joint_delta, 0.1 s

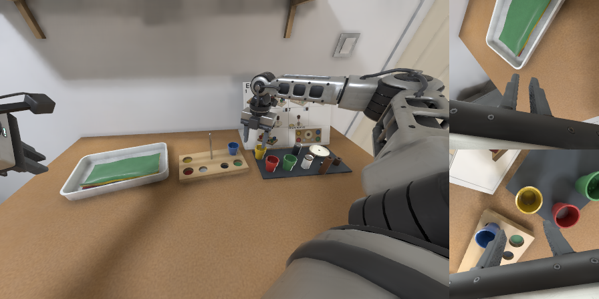R joints 111 73 -113 95 -84 86 -92, 429 -419 106, 0 0 -100, -92 -38 0, 61. L joints 119 37 -107 104 -95 73 -21, 522 135 221, 50 0 -87, -87 0 -50, 18. Torso joints 347. Base. Head -35 38. Camera 110 -50 433, 64 -46 -61, -58 -81 0

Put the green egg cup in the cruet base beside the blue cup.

R512572506545479524478500 L500500500500500500500500 B500500500
